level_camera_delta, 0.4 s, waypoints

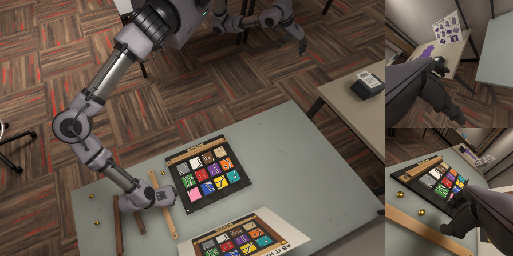R -155 952 194, 1 100 -1, 92 0 40, 34, tips 15 22 124, 23 71 126, 5 71 126, -11 40 66, -27 38 59. L 451 755 861, 0 100 0, -94 0 34, 96, tips 15 12 123, 26 -105 124, 5 -106 125, -16 -106 122, -40 -102 103. Base. Camera 1031, -4 87 49, 100 5 0

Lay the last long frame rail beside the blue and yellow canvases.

R466528497502497501499t500500500i500500500r500500500l500500500 L500500501500500500500t500500500i500500500m500500500 B500500500
